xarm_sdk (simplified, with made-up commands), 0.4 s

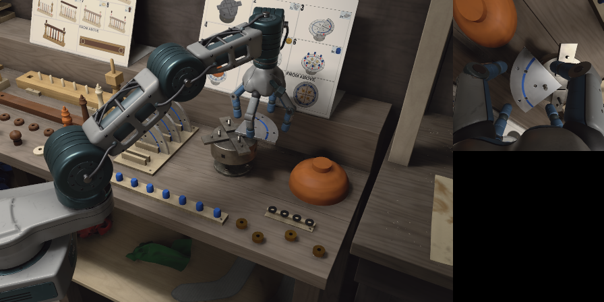R 678 204 134, -1 1 -100, -73 68 1, 114, tips 0 -66 158, 67 0 157, 0 67 157, -66 0 157. Base. Camera 306 -744 786, 22 77 -60, 96 -28 0
arm.set_servo_cartesian([677.9, 203.6, 133.5, 179.4, -0.2, -133.0])
arm.set_gripper_position(606)
arm.move_thumb(0.0, -66.4, 157.8)
arm.move_index(66.8, 0.0, 157.2)
arm.move_middle(0.0, 66.9, 157.1)
arm.move_ring(-66.2, 0.0, 157.5)
base.move(0.0, 0.0, 0.0)

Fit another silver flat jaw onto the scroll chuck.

arm.set_servo_cartesian([677.6, 203.4, 150.6, 179.8, 0.1, -133.0])
arm.set_gripper_position(604)
arm.move_thumb(0.0, -66.3, 157.8)
arm.move_index(66.4, 0.0, 157.3)
arm.move_middle(0.0, 66.5, 157.1)
arm.move_ring(-66.5, 0.0, 157.4)
base.move(0.1, 0.0, 0.0)
